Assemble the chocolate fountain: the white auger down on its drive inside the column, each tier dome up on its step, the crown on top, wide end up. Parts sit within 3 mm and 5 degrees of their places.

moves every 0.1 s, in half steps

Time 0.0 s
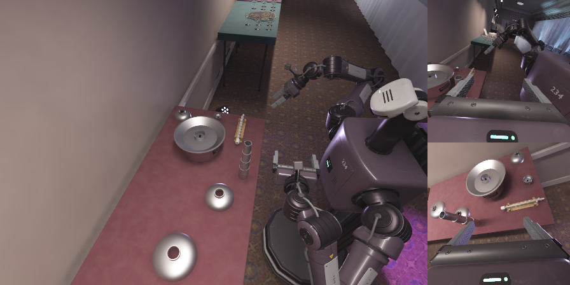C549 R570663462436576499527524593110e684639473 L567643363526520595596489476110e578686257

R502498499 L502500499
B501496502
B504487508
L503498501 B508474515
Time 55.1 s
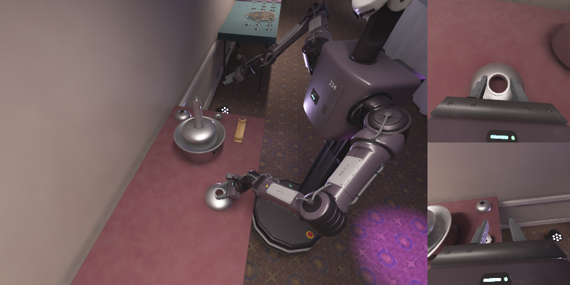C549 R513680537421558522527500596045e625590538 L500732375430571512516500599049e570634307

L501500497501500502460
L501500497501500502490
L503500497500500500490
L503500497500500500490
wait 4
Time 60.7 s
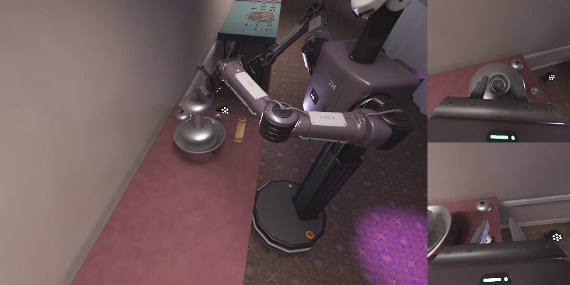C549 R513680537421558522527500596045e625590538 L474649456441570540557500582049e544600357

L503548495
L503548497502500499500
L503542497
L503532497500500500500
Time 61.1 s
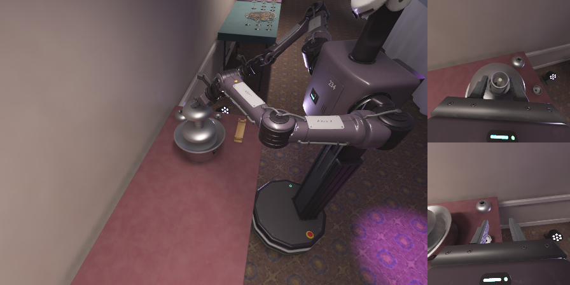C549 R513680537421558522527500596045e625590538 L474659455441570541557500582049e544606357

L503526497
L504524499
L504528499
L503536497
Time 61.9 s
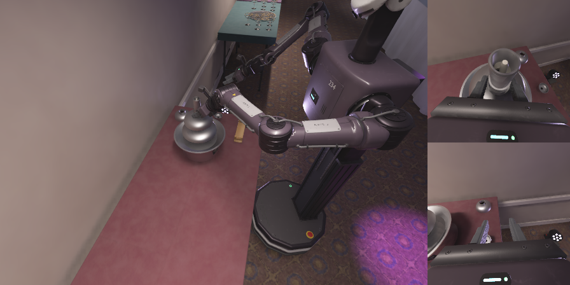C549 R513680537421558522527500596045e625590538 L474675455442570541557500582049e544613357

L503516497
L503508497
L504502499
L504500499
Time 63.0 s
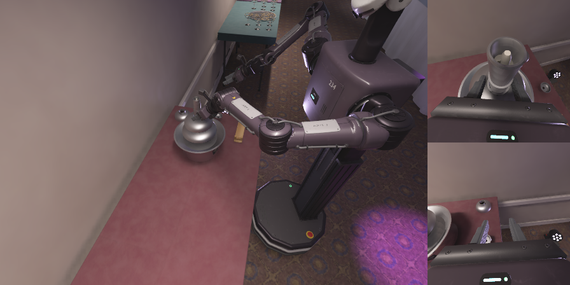C549 R513680537421558522527500596045e625590538 L474678455441570540557500582064e544614358

hold
hold
hold
R492504496500500500528 L509494495500500500514
R479512494 L515490489
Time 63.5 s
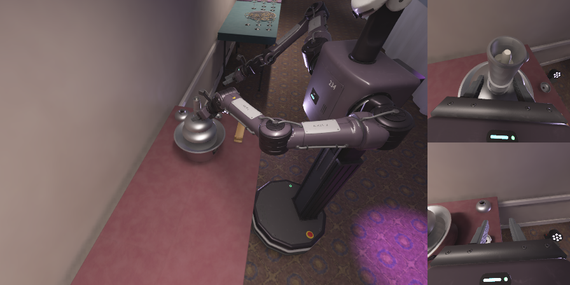C549 R513680537421558522527500596045e624591538 L474678455441570540557500582066e544614357

R459522490 L525486479
R443530487500502500500 L534484470
R428538486499504498500 L542482455500496500500
R419544482 L545480439500492500500
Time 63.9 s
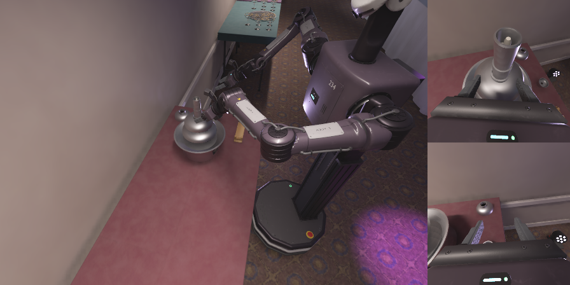C549 R502686535422558523528500596069e610598541 L480675450441570540556500583080e544613348

R414546480499502498500 L543482425499488498500
R414544482499504498500 L539484414499484498500
R414544482 L534488405499480498500
R417546483499504498500 L531494400499480498500
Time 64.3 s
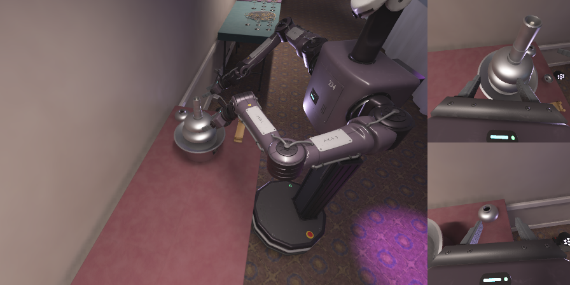C549 R479698531423559524530500595073e589609540 L490671430437571533546500589080e547612333

R417548485 L527500396499480498500
R417550485501502497500e406544457 L522506394499480498500e529492434
R418552487501502497500 L519510395499480498500e532494437
R419550489499504498500 L518512393499480496500
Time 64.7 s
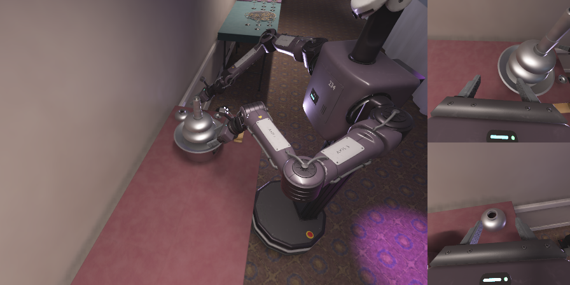C549 R459710528425561526532500595073e570619531 L495672408434571523532499595080e554611317

R432550491 L516514394499480496500
R445542493 L515514396499480498500
R463528497500502500500 L515514396499480498500
R479516499 L515514396499480498500
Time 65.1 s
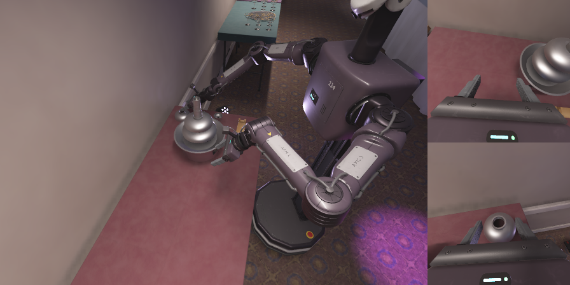C549 R446719526426561527534500594073e557628518 L498675384433573512517499599080e565612303

R492508501 L515516396500480500500
L515516396497480499500e555496455
L515514396499480498500e558490458
L515510398499480498500
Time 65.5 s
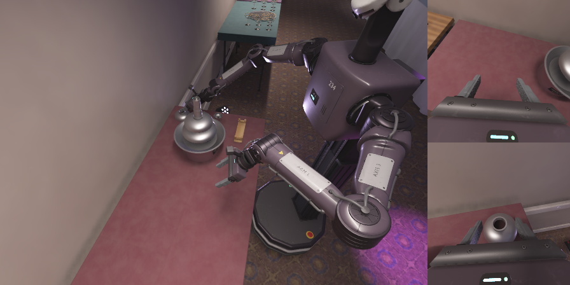C549 R445721526426561527534500594073e556630516 L500678364432574503504500600080e579611291

L516510407499482498500
L513508422500486500500
L511504444500490500500
L508500466500492500500
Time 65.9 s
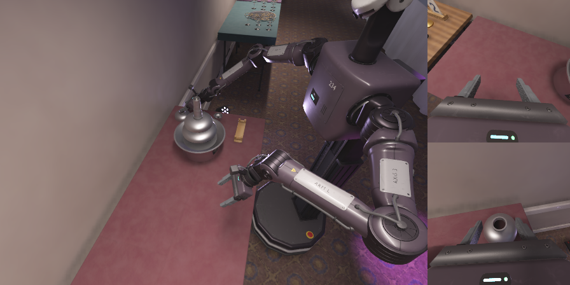C549 R445721526426561527534500594073e556630516 L503681344433574494491500600080e591610285

L503500484
L503500495
hold
hold
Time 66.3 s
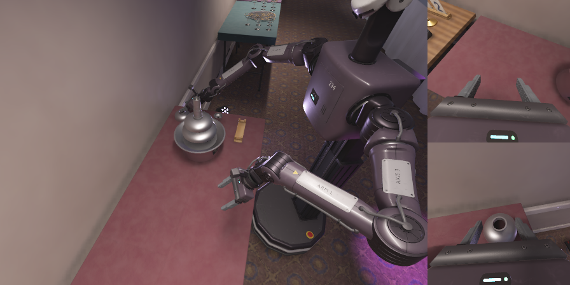C549 R445721526426562527534500594073e556630516 L503681342433574493489500599080e592610285

hold
hold
L503498501
L501498502
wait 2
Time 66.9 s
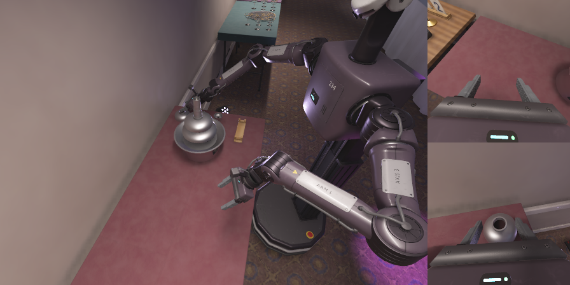C549 R445721526426561527534500594073e556630516 L503681343433574493489500599080e592610285

hold
R500502500500500500488
R496508501
R492518501
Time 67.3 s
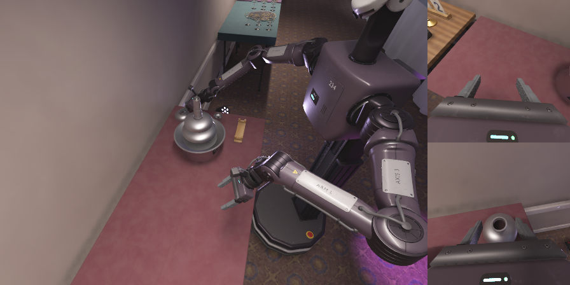C549 R444722526426562527534500594073e555631515 L503681343433574493489500599080e592610285

R490526503
R489528504
R487526504
R490522503
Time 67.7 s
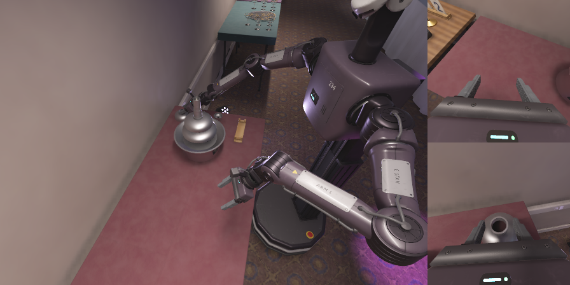C549 R440729528426562527534500594061e552637506 L503681343433574493489500599080e592610285

R496514501
R500506500
R503500501
R502498499
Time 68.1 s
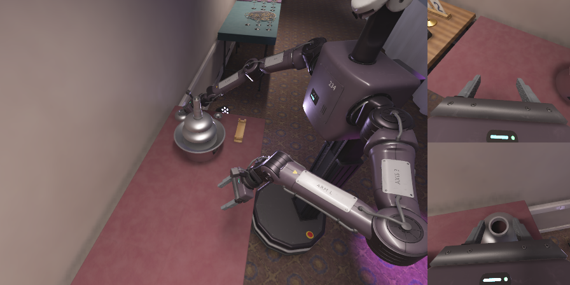C549 R439731528426562527534500594061e550640501 L503681343433574493489500599080e592610285

hold
hold
hold
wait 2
R506494500
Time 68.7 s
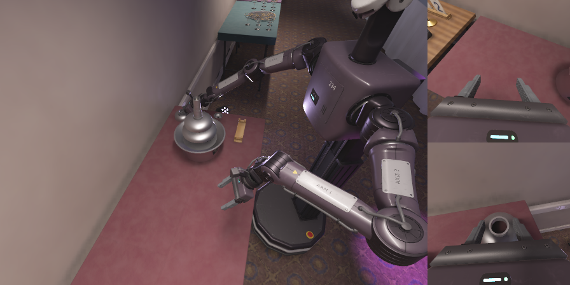C549 R439731528426562527534500594061e550641500 L503681343433574493489500599080e592610285

hold
hold
hold
R506496498499500498460
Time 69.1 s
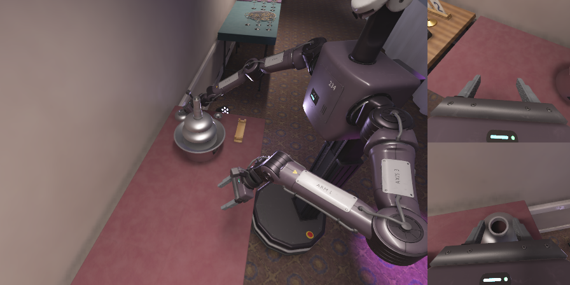C549 R439731528426562527534500594061e550640501 L503681343433574493489500599080e592610285

R506496498499500498460
R504494499500500500460
hold
hold
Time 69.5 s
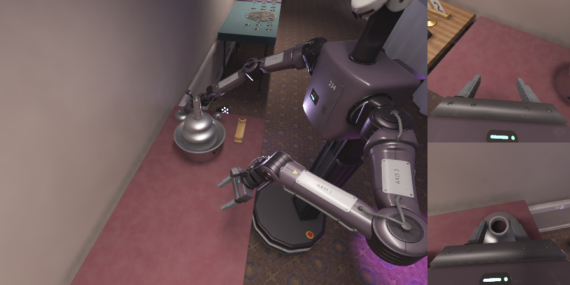C549 R439731528427562527534500594054e550640502 L503681343433574493489500599080e592610285

R504496499501500502460
R504496499501500502490
R504496499500500500490
R504496499500500500490
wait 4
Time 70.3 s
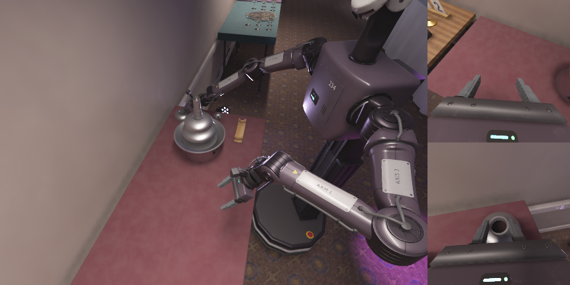C549 R439731528426562527534500594043e550640501 L503681343433574493489500599080e592610285

R504488499
R504476499
R506456494500498500500
R510440486500494500500
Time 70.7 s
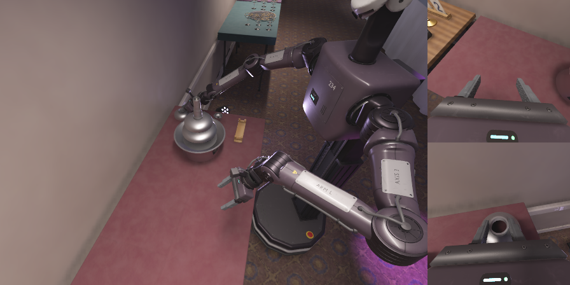C549 R440726527426562527534500594043e552636508 L503681343433574493489500599080e592610285

R512420477500490500500
R515408468500488500500
R517400461500486500500
R517398455500484500500
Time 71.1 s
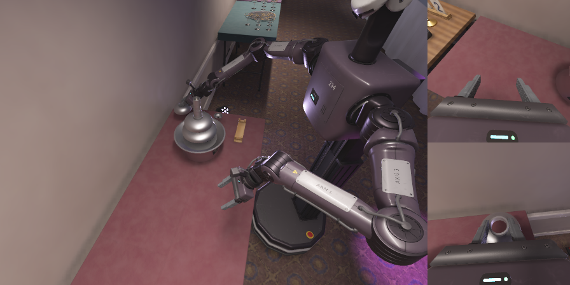C549 R443707521424562520526500597043e559622522 L503681343433574493489500599080e592610285

R519396454500482500500
R521396453500482500500
R523398453500482500500
R522398451500482500500e526460521
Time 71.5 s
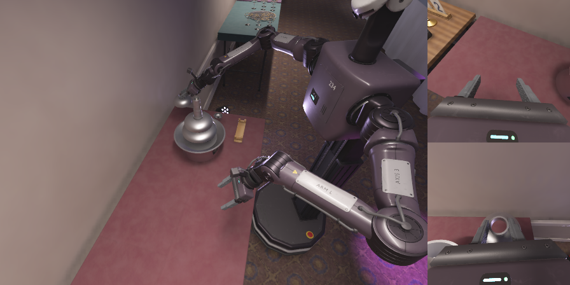C549 R447685511422562510512500599043e568612531 L503681343433574493489500599080e592610285

R523400448500482500500
R523400448500482500500
R526402445500482500500
R528404443500482500500
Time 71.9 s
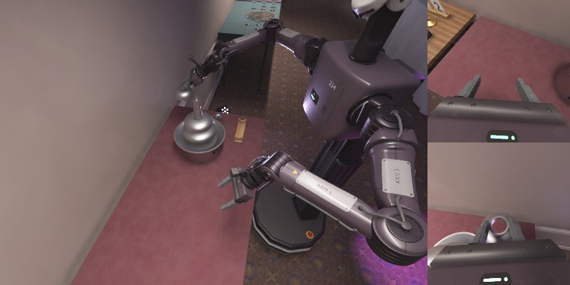C549 R452663500421562499499499600043e574606535 L503681343433574493489500599080e592610285

R529406440499482498500
R532408435497482499500
R535416432498484501500
R537422427500484500500
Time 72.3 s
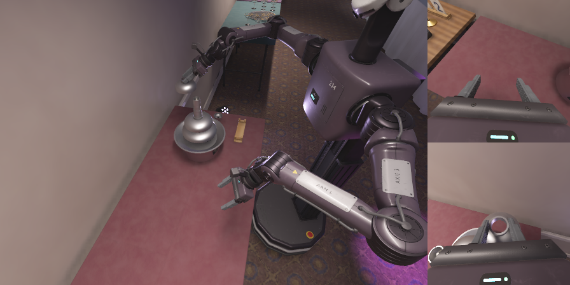C549 R459644486422562489486500599043e576602536 L503681343433574493489500599080e592610285

R541432419500482500500
R543448412500482500500
R544470410500484500500
R545490412500484500500e477488488
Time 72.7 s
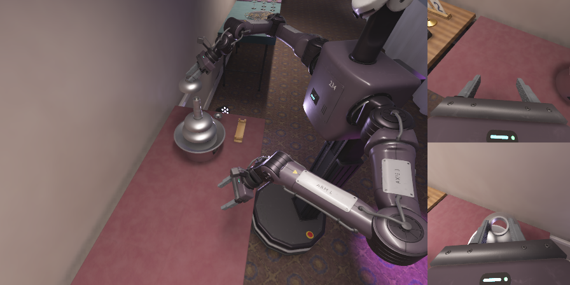C549 R468633467424562479473500596043e573600534 L503681343433574493489500599080e592610285

R539514426500486500500
R530530444500490500500
R519540469500494500500
R510538486
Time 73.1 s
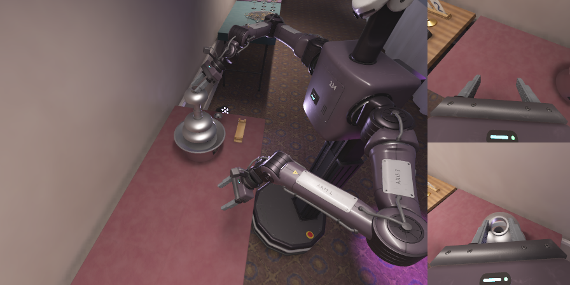C549 R474638454426562473465499594043e571600533 L503681342433574493489499599080e592610285

R505528496498498501500
R504518499
R503508501
hold
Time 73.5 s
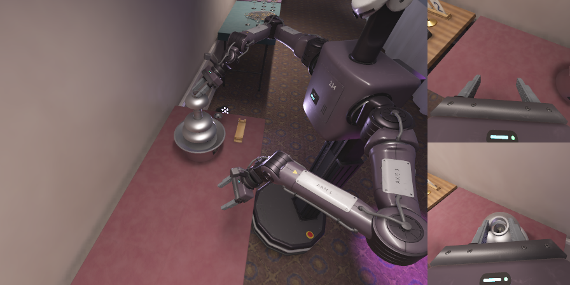C549 R475643454427562472464500593043e572602533 L503681343433574493489500599080e592610285

hold
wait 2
R502498499
R502500499
hold
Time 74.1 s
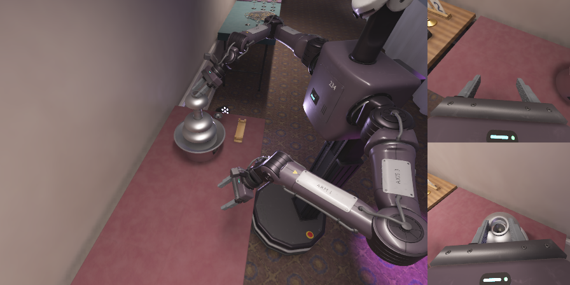C549 R475644454426562472465500593043e572602533 L503681343433574493489500599080e592610285

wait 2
R503500501
R502504499
R502508499
R502510499
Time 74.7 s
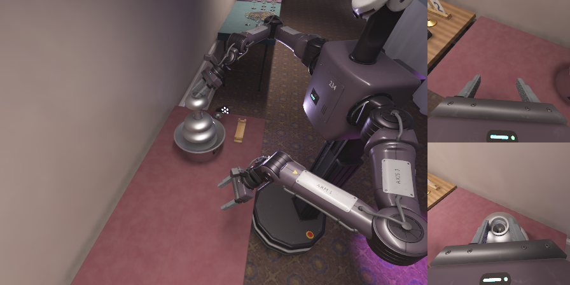C549 R474645454426562472464500593043e572602533 L503681343433574493489500599080e592610285

R503514501
R503518501
R502522499
R504528499
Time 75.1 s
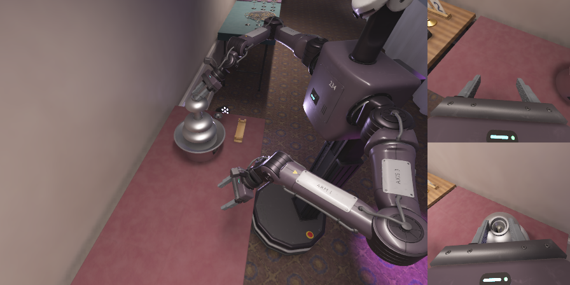C549 R474649454426562472465500594043e572603534 L503681343433574493489500599080e592610285

R504536499
R502538499
R502538499
R504532501
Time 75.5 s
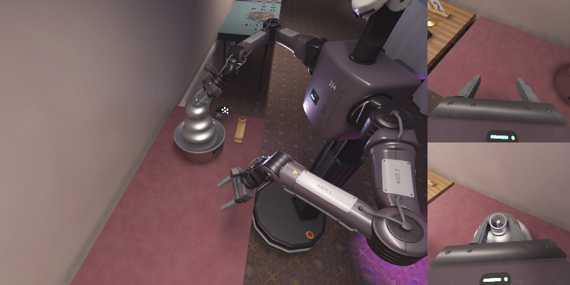C549 R474657454427562472465500593043e572606534 L503681343433574493489500599080e592610285

R503522501
R503516501
R502508499
R502504499
